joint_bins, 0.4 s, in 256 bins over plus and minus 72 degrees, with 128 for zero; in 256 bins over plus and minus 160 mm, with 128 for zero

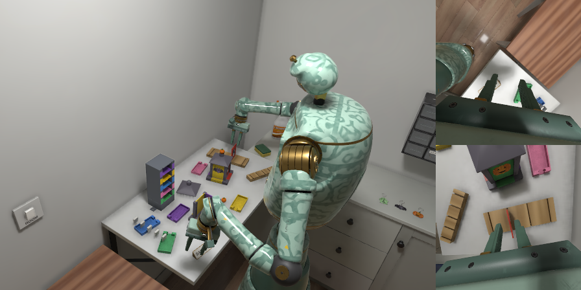R joints 21 55 -25 88 102 -100 -46, 410 -395 121, 3 27 -96, 100 -4 2, 26. L joints -15 37 0 129 63 -115 -13, 304 356 121, 24 11 -96, 92 29 26, 45. Torso joints 500. Base. Camera -2 1086 1082, 27 -79 -54, -93 -37 7

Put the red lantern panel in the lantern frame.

127 124 127 122 122 132 123 61 128 128 128 128 128 128 128 104 128 128 128 128
